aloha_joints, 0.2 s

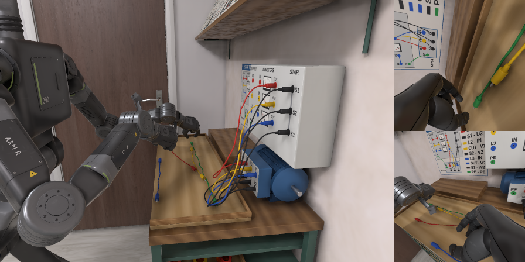R joints 35 25 -55 117 38 -55 70, 380 87 137, -19 72 -67, 97 25 0, 14, tips 15 26 125, 16 68 125, 7 43 74, -10 40 66, -22 39 60. L joints 19 29 -16 98 -15 -77 5, 516 412 56, 3 67 -74, -100 -2 -6, 11, tips 15 -28 125, 15 -65 125, 6 -44 74, -10 -40 66, -21 -39 60. Torso joints 368. Base. Camera 415 -754 418, 11 96 -28, 99 -11 -1
[0.330, 0.503, -0.288, 1.715, -0.255, -1.338, 0.092, 0.12, 0.015, -0.028, 0.125, 0.015, -0.065, 0.125, 0.006, -0.044, 0.074, -0.010, -0.040, 0.066, -0.021, -0.039, 0.060, 0.610, 0.441, -0.962, 2.046, 0.660, -0.954, 1.229, 0.15, 0.015, 0.026, 0.125, 0.016, 0.068, 0.125, 0.007, 0.043, 0.074, -0.010, 0.040, 0.066, -0.022, 0.039, 0.060, 0.368, 0.000, 0.000, 0.000]

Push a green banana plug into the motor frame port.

[0.331, 0.501, -0.290, 1.719, -0.257, -1.344, 0.091, 0.11, 0.015, -0.028, 0.125, 0.015, -0.065, 0.125, 0.006, -0.044, 0.074, -0.010, -0.040, 0.066, -0.021, -0.039, 0.060, 0.611, 0.443, -0.960, 2.045, 0.663, -0.952, 1.227, 0.15, 0.015, 0.026, 0.125, 0.015, 0.067, 0.125, 0.007, 0.044, 0.074, -0.010, 0.040, 0.066, -0.022, 0.039, 0.060, 0.368, 0.000, 0.000, 0.000]
